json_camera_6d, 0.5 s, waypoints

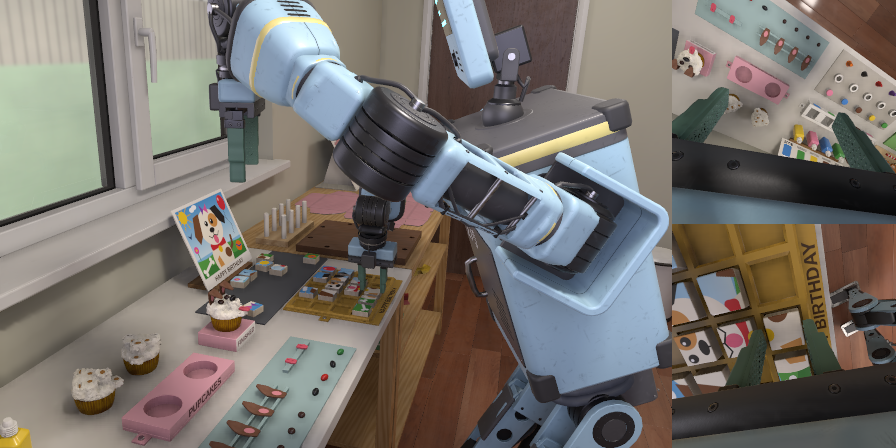R 92 154 1429, 3 89 46, 95 12 -29, 40. L -131 -86 829, -2 95 30, -1 30 -95, 110. Base. Camera 605, 2 -95 -30
{"right": {"position": [0.092, 0.154, 1.429], "rotation": [0.311, -0.445, 0.840, 0.950, 0.115, -0.291], "gripper": 0.040}, "left": {"position": [-0.131, -0.086, 0.829], "rotation": [1.000, 0.026, -0.006, -0.013, 0.300, -0.954], "gripper": 0.110}, "base": [0.000, 0.000, 0.000]}

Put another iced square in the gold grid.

{"right": {"position": [0.021, 0.123, 1.465], "rotation": [0.693, -0.323, 0.645, 0.718, 0.229, -0.657], "gripper": 0.046}, "left": {"position": [-0.131, -0.086, 0.828], "rotation": [1.000, 0.026, -0.005, -0.013, 0.300, -0.954], "gripper": 0.110}, "base": [0.000, 0.000, 0.000]}
